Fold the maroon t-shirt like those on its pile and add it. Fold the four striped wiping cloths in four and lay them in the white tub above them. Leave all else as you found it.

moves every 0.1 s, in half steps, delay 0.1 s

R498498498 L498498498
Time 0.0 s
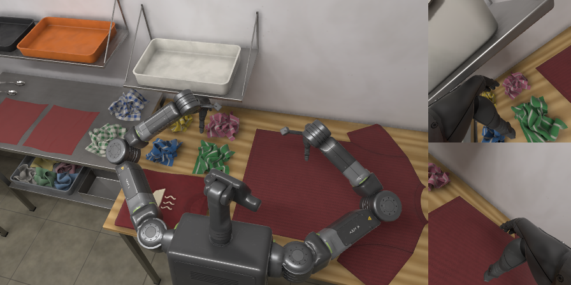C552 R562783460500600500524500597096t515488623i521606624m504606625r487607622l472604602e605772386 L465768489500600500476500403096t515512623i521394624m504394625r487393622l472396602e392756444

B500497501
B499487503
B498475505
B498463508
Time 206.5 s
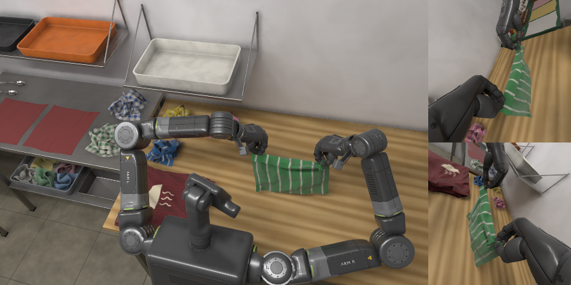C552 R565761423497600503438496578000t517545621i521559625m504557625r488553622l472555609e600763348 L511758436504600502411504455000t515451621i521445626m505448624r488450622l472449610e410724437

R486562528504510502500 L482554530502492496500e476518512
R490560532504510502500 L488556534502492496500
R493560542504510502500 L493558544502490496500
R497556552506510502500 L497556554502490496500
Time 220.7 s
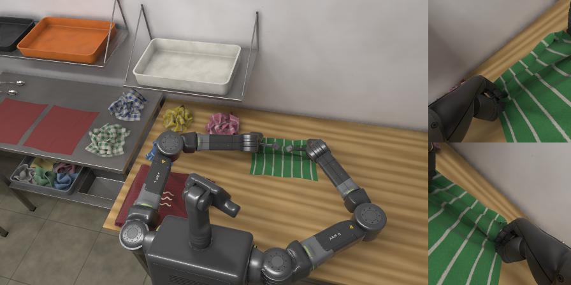C552 R570823475501600503520497598000t517546621i521558625m504556624r488555622l473557609e593776375 L516823488501600503477503403000t516458622i521443625m504442624r488446622l473444610e434756448

R498466498 L498466498
R498456496 L498458496
R498452496i499490496 L498454496
R500446496t501510496m501497499 L500448496e500474492
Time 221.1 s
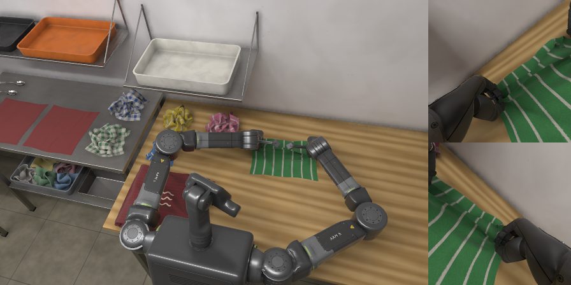C552 R570817475500600503520497598000t517546621i521558625m504556624r488554621l472556609e593773375 L517817488501600503477503403000t517458622i522443625m504442624r488446622l473444610e433753447

R500444494 L500444494e502470490
R500436492 L500436492
R500430490r500499500l500499500 L500432488
R500424486t501510496 L498426486
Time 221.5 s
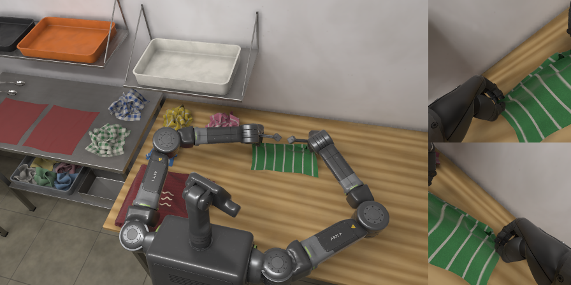C552 R570806474501600503520497598000t516547621i521558625m504556624r488554621l472556609e593769375 L517806487501600503477503403000t517458622i522443625m504442624r488446622l473444610e433746445

R500420484e498468500 L498418486
R500414482e498464498 L500412484
R500410482e496464498 L502410482e506460478
R500422484i500489496 L500424482
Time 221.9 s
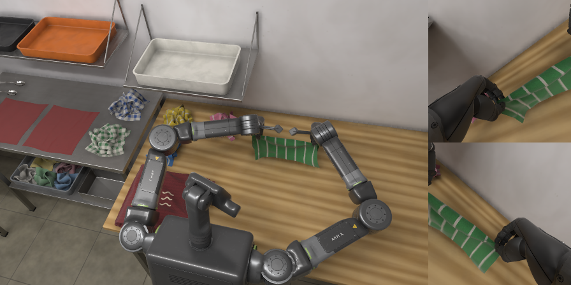C552 R571790471501600503520497598000t516547621i521558625m504556624r488553621l472555609e593762374 L517790484501600503477503403000t517458622i522443625m504442624r488446622l473444610e432739442

R498438488t501511495 L498440486
R498466492 L498468492
L498486498
hold
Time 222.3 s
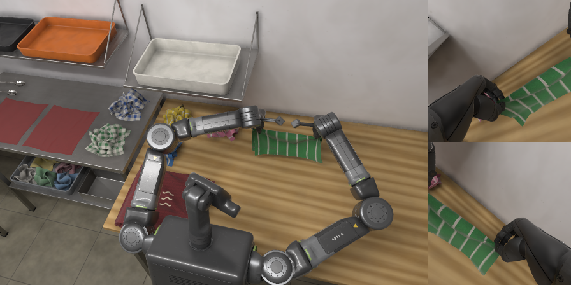C552 R571780469500600503520497598000t517547621i522557625m504556624r488553621l472555609e592759374 L518780482501600503477503403000t517458622i522443625m504442624r488446622l473444610e433735440

hold
Rt501509496m500496499
hold
hold
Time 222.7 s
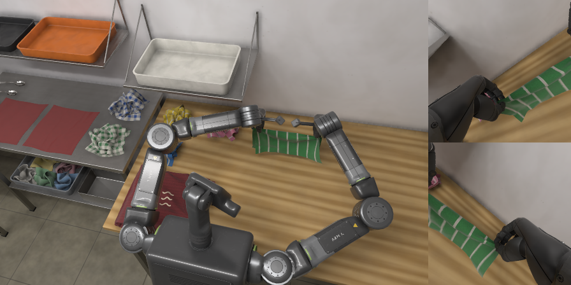C552 R571780469500600503520497598000t516548620i522556624m504556624r488553621l472555609e592759374 L518780482501600503477503403000t517458622i522443625m504442624r488446622l473444610e433735440

Ri499491497m500496498r500499500l500499500
hold
hold
Rt501510496
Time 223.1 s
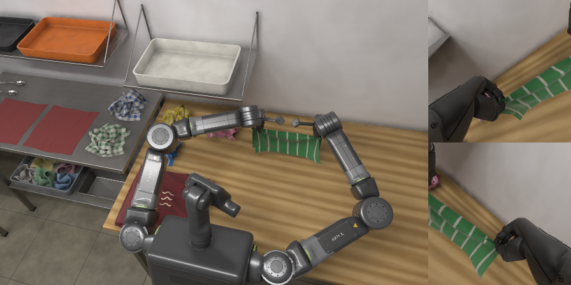C552 R571780469501600503520497598000t516548620i522556625m504555624r488552621l472554609e592759374 L518780482501600503477503403000t517458622i522443625m504442624r488446622l473444610e433735440

hold
hold
Ri499490496
Rm500495498
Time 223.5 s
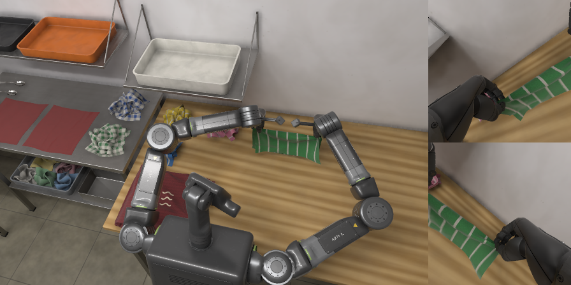C552 R571780469501600503520497598000t516549621i522556625m504555625r488552621l472554609e592759374 L518780482501600503477503403000t517458622i522443625m504442624r488446622l473444610e433735440

hold
hold
Rr500499500l500499500
hold
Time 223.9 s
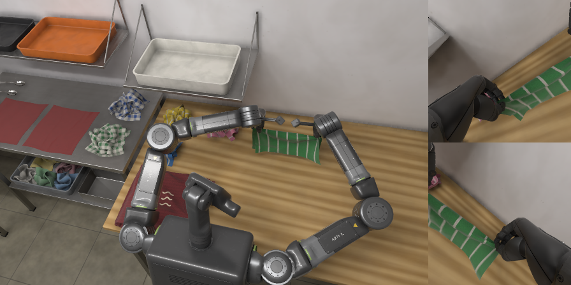C552 R571780469501600503520497598000t516548621i522556625m503555625r488552621l472554609e592759374 L518780482501600503477503403000t517458622i522443625m504442624r488446622l473444610e433736440

hold
hold
hold
hold
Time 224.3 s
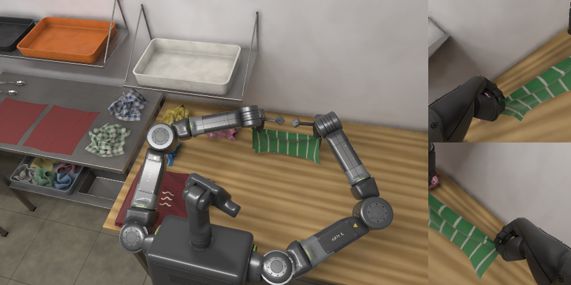C552 R571780469501600503520497598000t516548621i522556625m503555625r488551621l472553609e592759374 L518780482501600503477503403000t517458622i522443625m504442624r488446622l473444610e433736440

hold
hold
hold
hold
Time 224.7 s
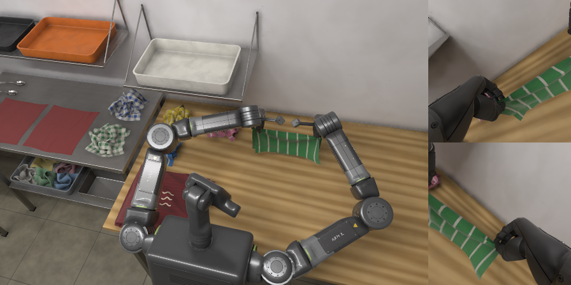C552 R571780469501600503520497598000t516548621i522556625m503555625r488551621l472553609e592759374 L518780482501600503477503403000t517458622i522443625m504442624r488446622l473444610e433735440

R496508498 L498508498502500498500
R496522498502500500500 L496522498
R496540496 L494540496502500500500
R496550492504500498500 L492550492502500500500
R492554480504500498500 L492554482504500498500e492512508
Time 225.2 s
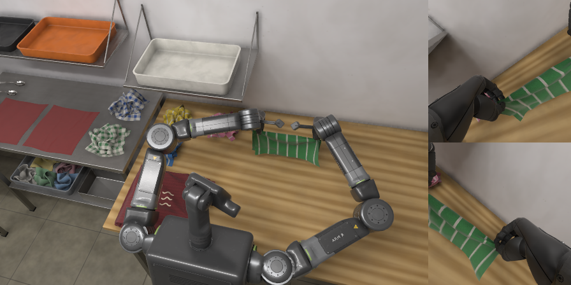C552 R571786469501600504520496598000t516548621i522556625m503555625r488551621l472553609e594763372 L517786482501600504476504403000t517458622i522443625m504442624r488446622l473444610e432738442

R490552470506500498500e517522462 L488552472506500498500
R487550458506500500500 L485550458506500498500
R485546450506500500500 L483548450506500498500
R483550448506500498500 L481550446506500498500
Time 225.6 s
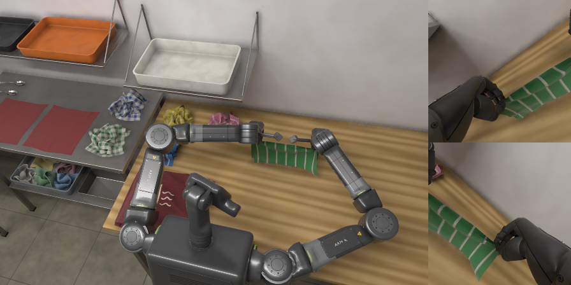C552 R570797463501600508520492598000t516548621i522556625m503555625r488551621l472553609e597767363 L516797476502600508476508403000t517457622i522443625m504442624r488446622l473444610e429739443

R483550448508498498500 L483550448508502498500
R483548448508498498500 L483548448508502498500
R485546446508498498500 L483548448508502498500
R485544450508498498500 L483544450508502498500
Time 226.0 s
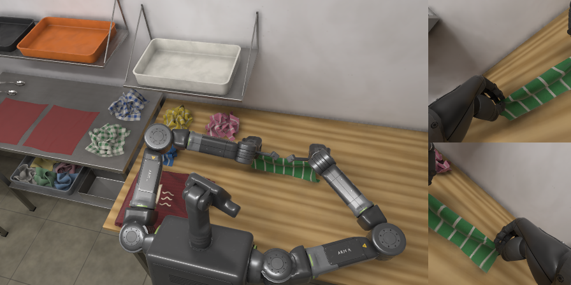C552 R567807453503599513519487597000t516548621i522556625m503555625r488551621l472553609e600772352 L513807466504599513476514404000t517457622i522443625m504442624r488446622l473444610e428740444

R485542454508498498500 L485542452508502498500e514508502
R485536458506498498500 L487536456506502498500e520504498
R487532460506498500500 L489534460506502498500
R489530464506498500500 L489530464506502498500
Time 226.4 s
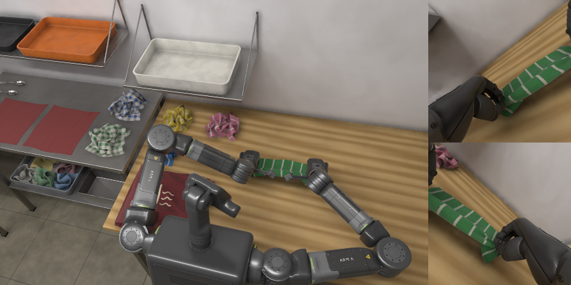C552 R564815444504598518518481597000t516548621i522555625m503555625r488551621l472553609e601774343 L510815457505598518475519405000t517457622i522443625m504442624r488446622l473444610e431742444

R488528466508498498500 L488530468506502498500
R490522474506498498500 L490522474506502500500
R492514480 L492514482504500500500
R496506490502500500500 L494506490502500500500
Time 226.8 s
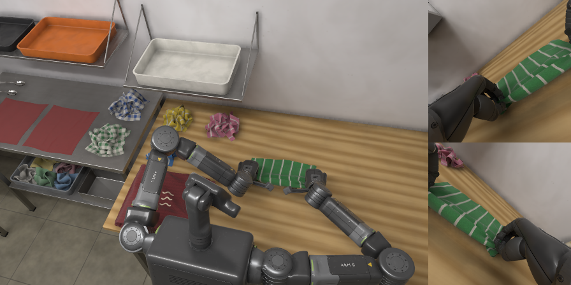C552 R563820438504597523516477596000t516548621i522555625m503555625r488551621l472553609e600775337 L509820451506597522474523406000t517457622i522443625m504442624r488446622l473444610e433744444

hold
L498498498
hold
hold
hold
